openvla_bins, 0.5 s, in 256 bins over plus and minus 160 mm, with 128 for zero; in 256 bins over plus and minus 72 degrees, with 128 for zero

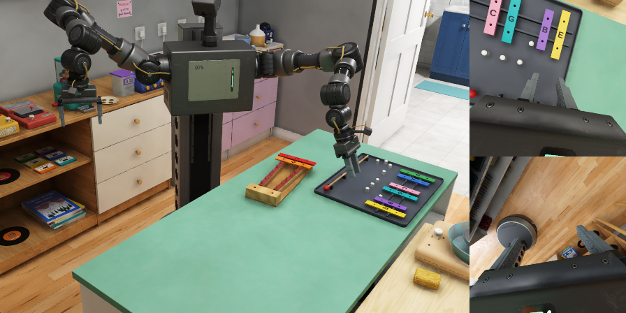R -524 -121 1689, -5 90 44, -95 9 -29, 110. L 426 54 1757, 30 94 17, -57 32 -75, 36. Base. Camera 1688, 5 -90 -44

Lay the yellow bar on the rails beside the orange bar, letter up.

128 128 128 128 128 128 255 191 166 80 119 137 116 84 128 128 128
